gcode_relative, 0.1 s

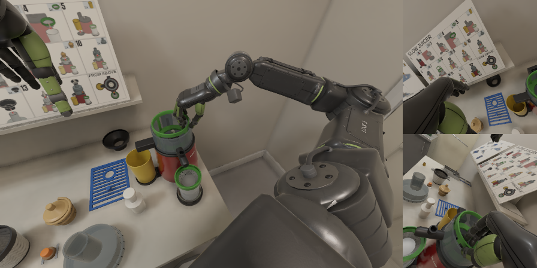R 404 -266 257, 9 15 -99, 63 76 17, 9, tips 15 35 125, 20 61 126, 4 57 125, -13 59 122, -27 57 109. L 426 -24 454, 0 0 -100, -100 0 0, 96, tips 15 12 123, 21 -106 124, 4 -106 125, -13 -107 122, -28 -104 102. Base. Head -40 46. Camera 84 -54 604, 53 -45 -72, -64 -77 0

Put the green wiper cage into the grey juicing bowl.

T1 G91 G1 X0.0 Y0.0 Z0.0 A0.0 B0.0 C0.0 S33.0
T1 M100 (thumb) 0.7 1.8 -0.1
T1 M100 (index) 0.7 -4.9 -0.2
T1 M100 (middle) 0.0 -1.3 0.1
